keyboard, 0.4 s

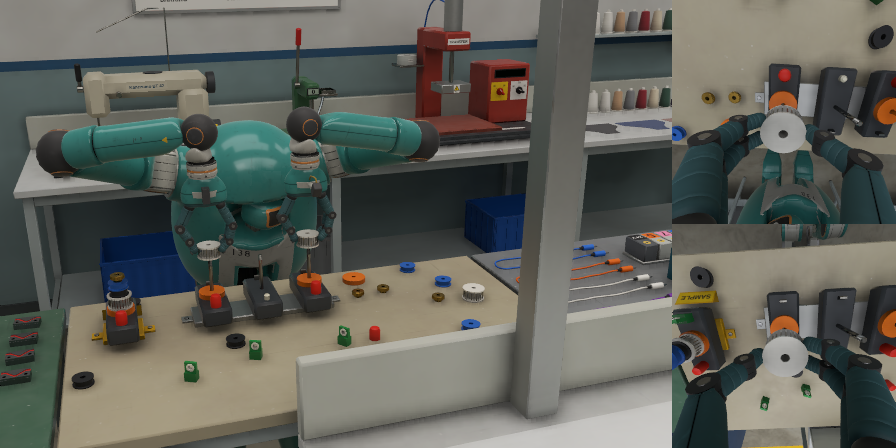R -269 526 1398, 0 100 0, 96 0 29, 39, tips 0 -28 145, 12 28 146, -12 28 146. L -68 526 1458, 0 100 -1, -96 0 -30, 39, tips 0 29 145, 12 -27 146, -12 -28 146. Base. Camera 688, 0 33 95, 100 1 0

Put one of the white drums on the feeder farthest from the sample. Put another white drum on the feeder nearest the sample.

R> d1 f5 s1 x15 L> d1 f5 x15
